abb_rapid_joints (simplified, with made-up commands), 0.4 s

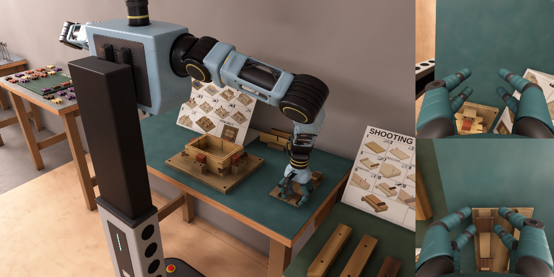R joints 29 80 -80 100 -114 44 118, 300 -426 28, 0 0 -100, -1 100 0, 44, tips 19 -30 131, 19 30 131, -19 23 133, -19 -23 133. L joints 50 87 -84 126 66 -65 -120, 317 340 151, 0 0 -100, 96 27 0, 44, tips 19 30 131, 19 -30 131, -19 -30 131, -19 30 131. Torso joints 910. Base. Camera -572 -808 781, 65 58 -49, 65 -76 -4
T_ROB_R: MoveAbsJ [29.0,80.3,-79.6,100.1,-113.9,43.6,118.4], v10, fine, tool0;
T_ROB_R: g_MoveTo 44.1;
T_ROB_R: Set_thumb [18.6,-30.3,131.3];
T_ROB_R: Set_index [18.6,30.0,130.9];
T_ROB_R: Set_middle [-18.6,22.8,133.5];
T_ROB_R: Set_ring [-18.6,-23.0,133.2];
T_ROB_L: MoveAbsJ [49.9,87.1,-83.9,126.2,66.5,-64.5,-119.8], v10, fine, tool0;
T_ROB_L: g_MoveTo 44.4;
T_ROB_L: Set_thumb [18.5,30.2,130.8];
T_ROB_L: Set_index [18.6,-30.5,130.9];
T_ROB_L: Set_middle [-18.6,-30.2,131.1];
T_ROB_L: Set_ring [-18.6,30.1,131.0];
Set_torso [909.8];
Set_base [0.0,0.0,0.0];

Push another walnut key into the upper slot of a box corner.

T_ROB_R: MoveAbsJ [29.3,81.9,-79.2,102.5,-113.9,44.7,118.9], v30, fine, tool0;
T_ROB_R: g_MoveTo 43.9;
T_ROB_R: Set_thumb [18.6,-29.9,131.3];
T_ROB_R: Set_index [18.6,29.7,130.8];
T_ROB_R: Set_middle [-18.6,13.2,131.5];
T_ROB_R: Set_ring [-18.6,-13.6,131.3];
T_ROB_L: Set_thumb [18.5,30.0,130.8];
T_ROB_L: Set_index [18.6,-30.7,130.8];
T_ROB_L: Set_middle [-18.6,-29.7,131.3];
T_ROB_L: Set_ring [-18.6,30.2,131.0];
Set_base [-0.1,0.0,0.0];
